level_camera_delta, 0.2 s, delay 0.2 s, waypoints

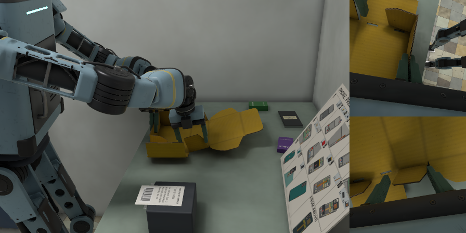R 31 523 966, 17 98 11, 98 -15 -12, 78. L -110 524 1068, -5 82 -57, -100 1 10, 3. Base. Camera 577, -3 41 91, 100 6 0

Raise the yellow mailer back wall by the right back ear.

R470480505500499505498 L500510502500499501498 B500500500
